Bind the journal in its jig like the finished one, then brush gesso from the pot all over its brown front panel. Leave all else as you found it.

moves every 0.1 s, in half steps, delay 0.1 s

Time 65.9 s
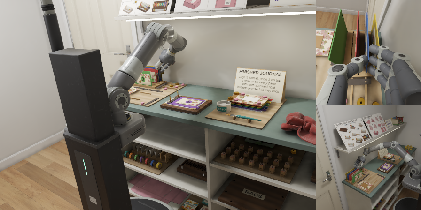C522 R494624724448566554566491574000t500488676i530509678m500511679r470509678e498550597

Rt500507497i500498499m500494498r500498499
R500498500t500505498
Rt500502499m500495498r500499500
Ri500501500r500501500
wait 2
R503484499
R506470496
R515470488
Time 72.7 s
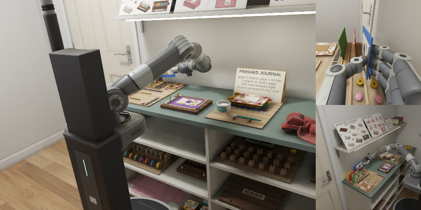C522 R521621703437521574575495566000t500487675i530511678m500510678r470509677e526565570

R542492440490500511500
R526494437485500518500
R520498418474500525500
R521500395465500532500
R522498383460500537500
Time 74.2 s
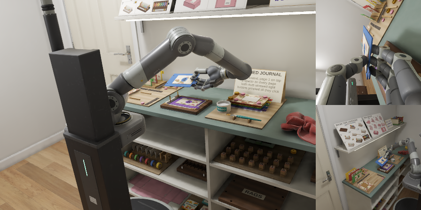C522 R545621618422527556539591511000t500487675i530511678m500510678r470509677e524552539

R509542450472500520500
R507542462478500516500
R505534474483500511500
R503524486489500507500
R500512494495500502500
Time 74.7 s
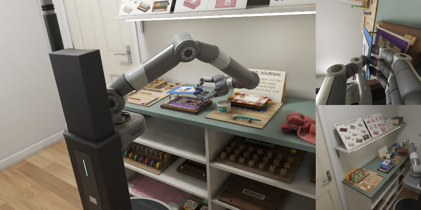C522 R547631605418527551524596488000t500487675i530511678m500510678r470509677e528558538

hold
hold
hold
R500506500
R500512500503500499500
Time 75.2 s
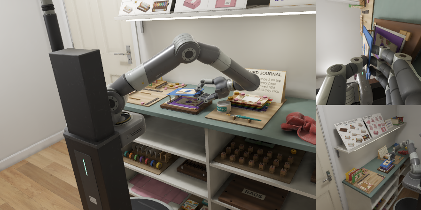C522 R547632604418527550523596485000t500487675i530511678m500510678r470509677e528559538

R502514501i500483491r500485493
R500512500
R500510500
R500510500499500497500
R497510501496500492500
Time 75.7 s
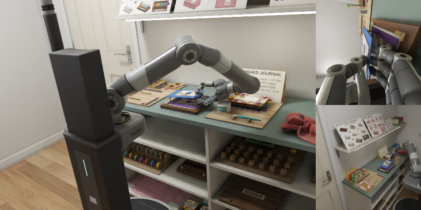C522 R548636604418527550523596486000t500487675i530510677m500510678r470510677e529561538

R497508503493500489500
R497506503491500489500
R497506503491502489500
hold
hold
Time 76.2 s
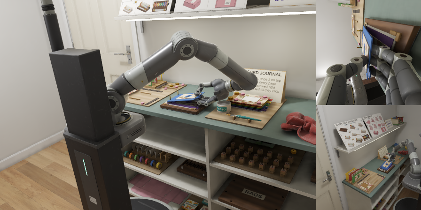C522 R547638604421538549532593480000t500487675i530510677m500510678r470510677e526556541

R500500500498500499500
R500500500
R500500500500500500500t500524488i500487495m500487495r500488495
Rt500508496i500496498m500495498r500496498
Rt500499500i500501500m500501500r500501500
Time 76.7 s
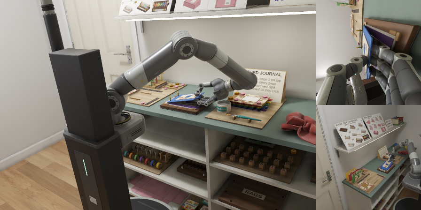C522 R547638604421538548532593480000t500487675i530511677m500510678r470510677e526556541

Rt500498500i500502500m500502500r500502500
Rt500497500i500503500m500503500r500503500
Rt500496500i500503500m500504500r500504500
Rt500487500i500512500m500513500r500513500
Ri500513500m500513500r500514500
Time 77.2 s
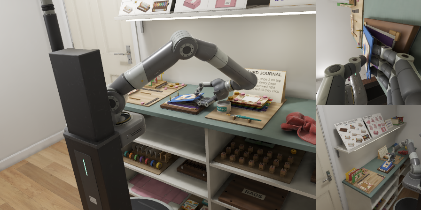C522 R547638604421538548532593480009t500482676i530515678m500515678r470514678e526556541

Rt500490500
Rm500505500
hold
hold
hold
R497496503496500494500
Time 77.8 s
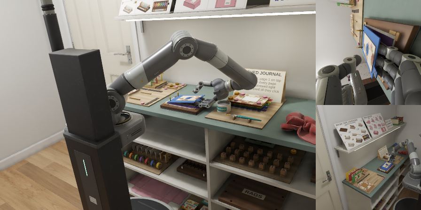C522 R547638604421538548532593480033t500471676i530528678m500527678r470527678e526556541

R494492504491500489500
R492492504490500486500
R495494502489500488500
R497496503489500488500
R497498501490500486500
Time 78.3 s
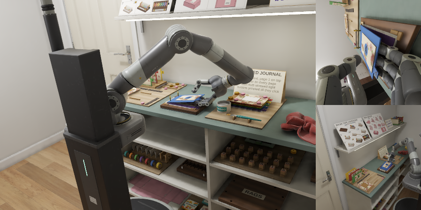C522 R546637605425548545540588473034t500470676i530528678m500527678r470527678e521549544

R501498498488500485500
R503500497487500483500
R505502498486500480500
R508500494482500479500
R509500493482500479500
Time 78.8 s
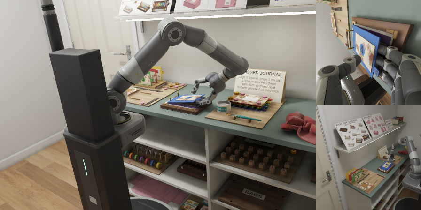C522 R547638605434564539553577464034t500470676i530527678m500527678r470527678e514541548

R509504493483500477500
R510504491479498474500
R512502489478498473500
R517494489481500474500
R515488488484500480500
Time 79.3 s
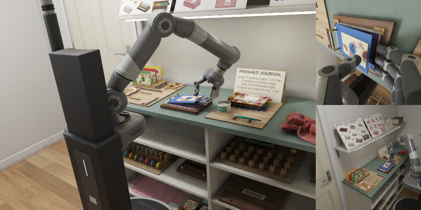C522 R550639602451583525568555452034t500470676i530527678m500527678r470527678e504532553

R509474493492500487500
R495464502498502495500
R475472517502506494500
R458488530506508494500
R455496531506508494500
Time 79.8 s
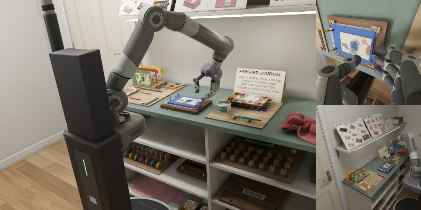C522 R550633602462590520573543447034t500470676i530527678m500527678r470527678e495526554

R467500522504508495500
R480502514
R490500509503502499500
R497500503
hold
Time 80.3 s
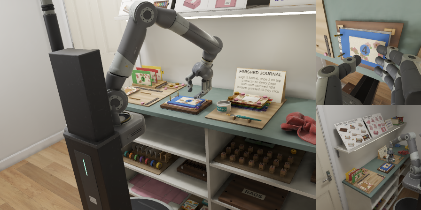C522 R542632608467591526572542444034t500470676i530527678m500527678r470527678e487521553

hold
hold
Rt500497502i500505502m500503501r500505502
Rt500482506i500523505m500518505r500524505
Rt500459506i500554501m500541505r500555501
Rt500446500i500580484m500553500r500580484
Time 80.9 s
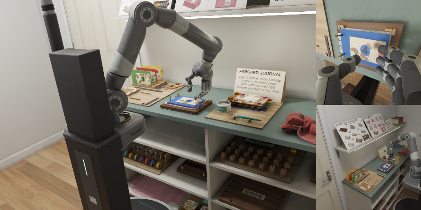C522 R542632607467591526571542444044t500466678i530535680m500533680r470535680e487521553

Rt500457496i500563481m500544495r500563481
Ri500536483m500525494
Rt500486495i500516489r500516489
Ri500511491r500511491
Ri500508493
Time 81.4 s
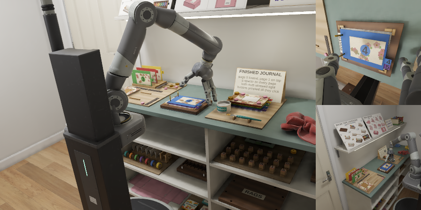C522 R542632607467591526571542444152t500413678i530616664m500589679r470617664e487521553

R494498504501494498500t500506499i500505496m500492500
R484496509505482493500t500511500m500488500
R471492515509468486500t500510499m500489499
R461488520510454482500t500509499m500490499
R455488525512444479500t500507499m500489499
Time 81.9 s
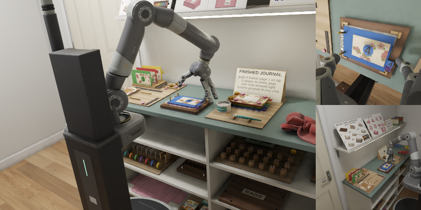C522 R539631609468591525581540456137t500419677i530625657m500579679r470624657e484520553

R452488528514442479500t500507500m500488500
R452488528513442481500t500506500m500488500
R452490528511440481500t500507500m500487501
R452492528509440480500t500508499m500487500
R450492527509440480500t500508500m500488500
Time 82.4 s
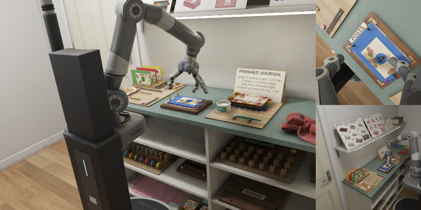C522 R526628617474595520596524512109t500429676i530625657m500561678r470624657e473515552

R450494527510440482500t500509500m500488498
R452498528508440484500t500509500m500488491
R452498530508438484500t500510500m500488486
R450500529505438485500t500510500m500488485
R452500528505440485500t500510500m500489491
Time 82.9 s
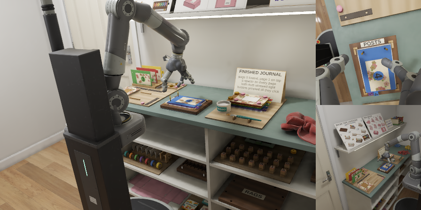C522 R512627625481597515574504567076t500441676i530625657m500540670r470624657e464513552

R452504528505438487500t500510497m500490496
R453508526505438487500t500512490m500490499
R455514527503438486500t500512485m500494499
R460520524503438486500t500511485m500494500e506502506
R460524524502438488500t500510490
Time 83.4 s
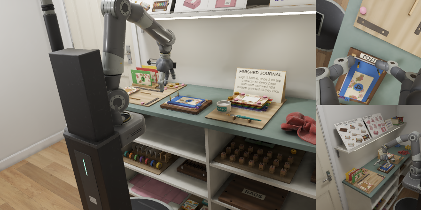C522 R499629632488599509523494597043t500459668i530625657m500524660r470624657e460512554

R463528521501438490500t500508496
R461534522499438489500t500506499
R463536521499438489500t500505501
R463536521499438491500t500508501
R466534520499440491500t500505499i500498501m500495497r500499501
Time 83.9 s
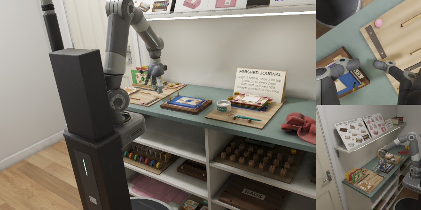C522 R488638638494600504462494592027t500471658i530625657m500521660r470624657e464514558

R468532519496446492500t500503500i500501500m500500499r500501500
R474526514498456495500t500502499i500499501m500496498r500499501
R483518511499470497500t500502500i500501499m500503501r500500499
R490510505499482497500m500502501
R495504502501492498500r500504496
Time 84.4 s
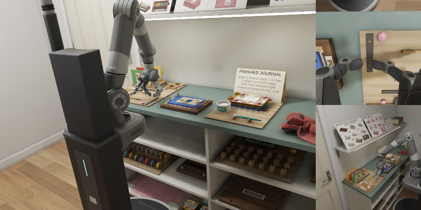C522 R481646642499600500424499565019t500476658i530624657m500518659r470622659e470517564

R497502501500496500500r500503497
Rr500503497
Rr500503497
Rr500503497
Rr500503497
R500510500r500503497
